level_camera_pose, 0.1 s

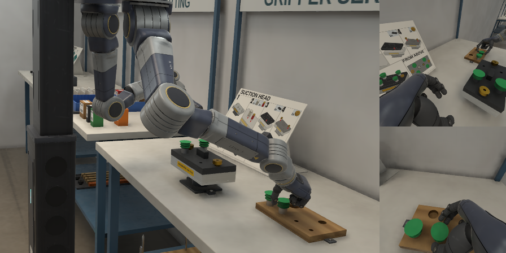R 295 458 1222, -15 85 51, 96 0 28, 44, tips 15 17 124, 24 76 125, 6 76 125, -10 41 66, -22 39 59. L 25 365 1688, -9 80 -60, -99 0 15, 44, tips 15 -18 124, 23 -76 125, 6 -76 125, -10 -40 66, -22 -39 60. Base. Camera 514, 1 21 98, 100 -6 0
R574614555485585551596500528044t500500500i500500500m500500500r500500500l500500500 L506591672491580440401500515044t500500500i500500500m500500500r500500500l500500500 B500500500

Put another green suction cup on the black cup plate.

R574615555485585551596500528037t500504500i500495500m500496500 L506591672491580441401500515044i501500499m500499500
